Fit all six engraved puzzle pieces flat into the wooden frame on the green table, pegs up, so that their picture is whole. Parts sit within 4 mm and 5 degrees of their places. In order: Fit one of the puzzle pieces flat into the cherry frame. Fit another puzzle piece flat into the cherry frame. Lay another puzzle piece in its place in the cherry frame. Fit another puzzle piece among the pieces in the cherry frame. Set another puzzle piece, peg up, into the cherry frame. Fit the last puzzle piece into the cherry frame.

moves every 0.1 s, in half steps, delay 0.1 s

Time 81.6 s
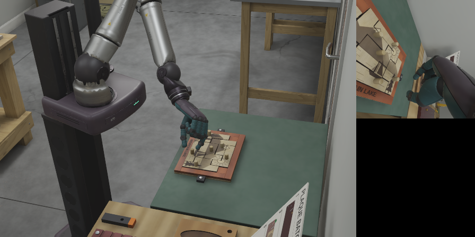C533 R494716549478580444588492454016t516525625i515569625m506543574r490540566l478539560e456618650

R496428499
R496438499
R498454499
R498472499
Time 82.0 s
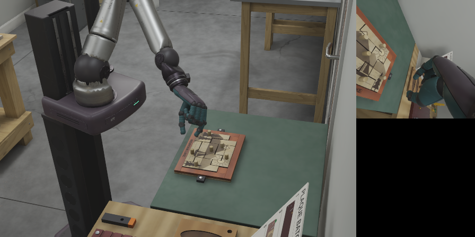C533 R493706549478580444588492453016t515525625i515569625m506543574r490540566l478539560e446614652

hold
hold
hold
R499500497
hold
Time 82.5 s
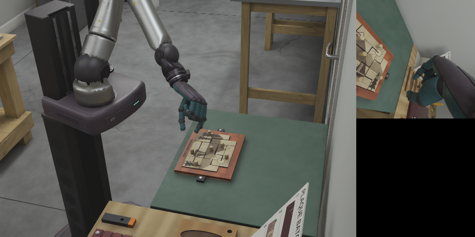C533 R493705549478580444588492453016t515525625i515569625m506543574r490540566l478539560e445614652

hold
hold
hold
hold
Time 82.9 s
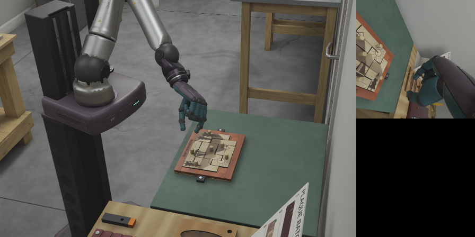C533 R493705548478580444588492453016t515525625i515569625m506543574r490540566l478539560e445614652

hold
hold
hold
hold
